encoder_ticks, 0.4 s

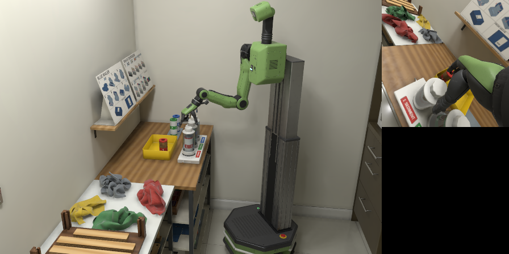R joints 5 -1 109 -77 -2, 503 -147 239, 0 0 -100, 100 3 0, 72, tips 15 -12 123, 15 105 124, 6 44 78, -10 41 66. Torso joints 939. Base. Camera 1221 2078 1141, -29 -88 -37, -95 32 -1
2103,2036,3290,1172,2027,72,15,-12,123,15,105,124,6,44,78,-10,41,66,939,0,0,2048

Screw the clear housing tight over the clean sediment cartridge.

2096,2038,3294,1179,2036,58,15,-1,125,15,96,126,7,44,75,-10,41,66,939,0,0,2048
